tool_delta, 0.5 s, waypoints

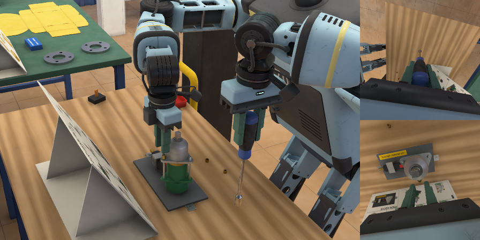R -32 687 1019, 0 100 0, 50 0 -87, 23. L 142 515 802, -1 100 0, -90 -1 -44, 29. Base. Camera 849, 1 51 86, 100 -2 0

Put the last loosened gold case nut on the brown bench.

R498503529501500464477 L499500499500500500471 B501500500
